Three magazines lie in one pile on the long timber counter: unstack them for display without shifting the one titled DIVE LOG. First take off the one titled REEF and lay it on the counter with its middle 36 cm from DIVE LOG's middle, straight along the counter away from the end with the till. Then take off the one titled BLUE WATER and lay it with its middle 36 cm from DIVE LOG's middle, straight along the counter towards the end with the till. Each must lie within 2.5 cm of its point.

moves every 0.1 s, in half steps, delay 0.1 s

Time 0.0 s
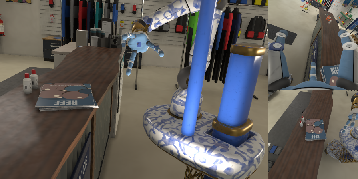C518 R510536466499531405401513506142t500418647i571541647m429541647e583482511

hold
R490504500504500501500
R471510500509500504500
R447516499515500505500
R427520498521502509500
R415524498525502509500
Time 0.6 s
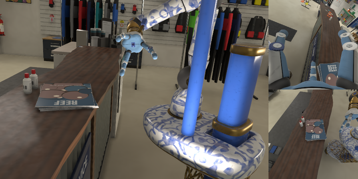C518 R497540466497542409401508507142t500418647i571541647m429541647e575481511

R406526498528502512500
R400528499530504513500
R398528498530504513500
R398530496530504513500
R398532496530504513500
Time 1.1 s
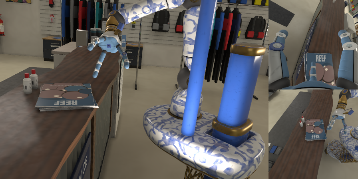C518 R471549466491564424400496509142t500418647i571541647m429541647e556482511

R400534497532504513500
R402534497532504513500
R402536497530504513500
R402540497530502513500
R411544497528502512500
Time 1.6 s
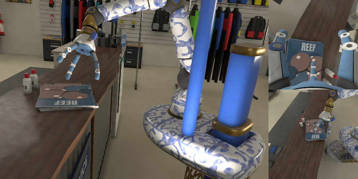C518 R446559466483581444402483506142t500418647i571541647m429541647e537488508

R421546497526504512500
R437540497522504511500
R455534498518502510500
R474522498511502506500
R490510500
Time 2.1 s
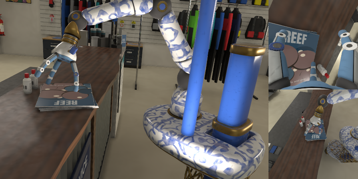C518 R433568465476587457403476504142t500418647i571541647m429541647e526494504

hold
hold
hold
hold
R503520505
R505540505
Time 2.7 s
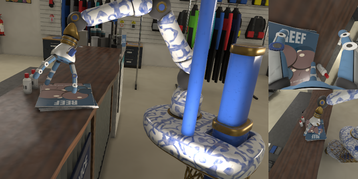C518 R433569465476587458403475505142t500418647i571541647m429541647e526494504

R503542505
R502530502
R500518500
R500510500
hold
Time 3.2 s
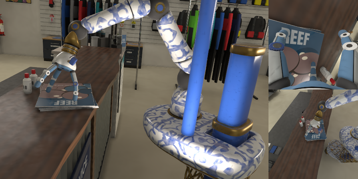C518 R434577466476587458403476505142t500418647i571541647m429541647e525495504

hold
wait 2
R500502500
R500506500
hold
hold
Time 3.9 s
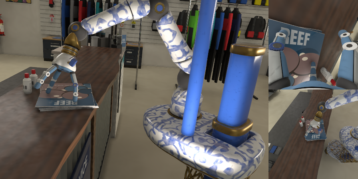C518 R434578466476587458403476505142t500418647i571541647m429541647e524495504

hold
R500502500
R500506500
hold
hold
hold
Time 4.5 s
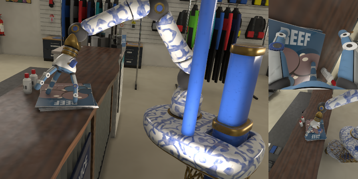C518 R434578466476587458403476505142t500418647i571541647m430542647e524495504

R500506500
R500510500500500500500
Rm499499500
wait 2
R492500490m498498500e496504489
R483492474t500499500
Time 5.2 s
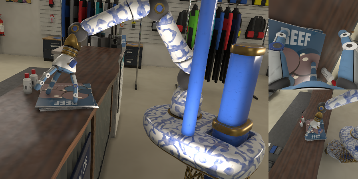C518 R434578466476588459403476505142t500418647i571541647m429542647e524495503

R466492441
R457496425498500502500m501500500
R467506444
R488512479498500502500
R505508507
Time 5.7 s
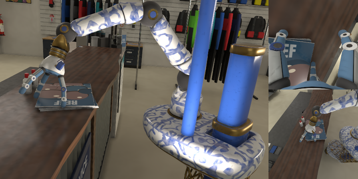C518 R426579454476587458403476505142t500418647i571541647m429540647e517501497

R510502519
R511500527
R511500533
R508500537m498499500
R505502542
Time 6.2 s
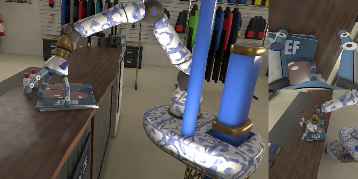C518 R429579460475587457403475505142t500418647i571541647m431542647e520498501

R503502552502500502500
R506504565503500503500t500501500m497498500
R511506582502496500500m497498499
R516508596501492496500
R519506602500490498500
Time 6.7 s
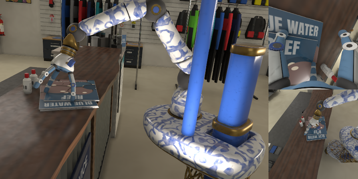C518 R431579478476587457403475502142t500418647i571541647m429542647e522496508

R522506603502488498500m498497500
R522506603502486498500
R522506603502486500500m498496500
R522506603500486500500
R520506605500486500500m498495500e495508534
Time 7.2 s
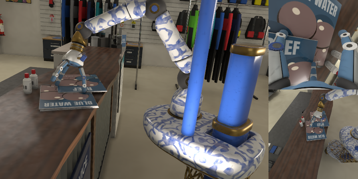C518 R438579506482588455403476490142t500418647i571541647m429542646e524495518

R516508606500486500500
R512508603500488498500m498495500
R508508584500492498500
R503508560500494500500
R500506537500496500500
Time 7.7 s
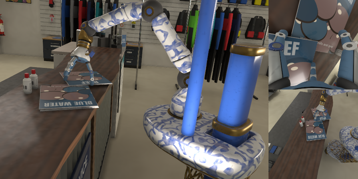C518 R441580525486588454404476483142t500417646i571541647m428541646e521498526

R501504525m499495501
R497504505m500495501
R495506493
R496512489
R499518496500498502500m502497502
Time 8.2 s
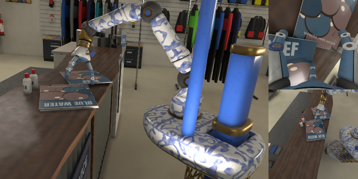C518 R440581526486588455405476482142t500418647i571541647m427541646e521499527

R502516517m502496502
R504508540m502497502
R498506557
R491506559498498502500m502498501
R488504557m501499500
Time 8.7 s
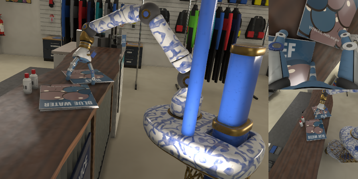C518 R440582537487588454405476481142t500418646i571541647m431538648e518502532

R489504551
R489504541m497500499
R492504529m497501499
hold
Rm497501499
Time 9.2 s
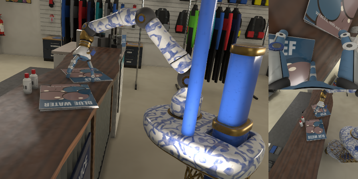C518 R438582544487588454405476481142t500418647i571541647m430539648e516506536

Rm498501499
R498504502m498501499
hold
R495498493m499501499
R493492484
R495478478495500505500m500501500
R499466477491500504500m501500500
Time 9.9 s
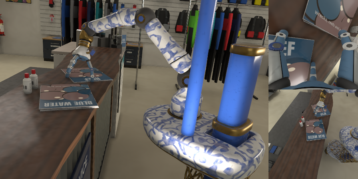C518 R437581542487588453405476481142t500418647i571541647m428541646e516505535

R503456468485500505500
R502452451480502506500
R503456431478502507500
R501464420476502507500
R500476414474502507500
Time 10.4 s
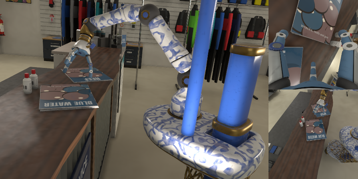C518 R437569527481577439406467488142t500418647i571541647m429541646e521500533

R502486415474502507500
R503496419478502507500e513486480
R504502427480502506500
R502508443485502505500
R501508459487502503500
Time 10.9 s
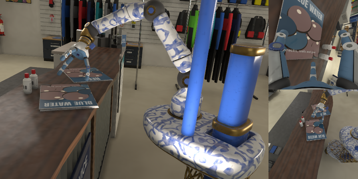C518 R438568508476564427408461496142t500418647i571541647m429541646e524497529

R500506480
hold
hold
hold
R508520500500502500500
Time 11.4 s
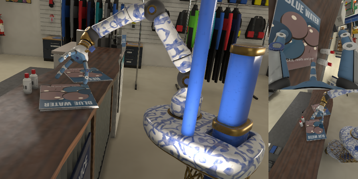C518 R438569504475561425408460498142t500418647i571541647m429541646e524497529

R514540501500504500500
R512542501
R504530501
R500518500
R500510500
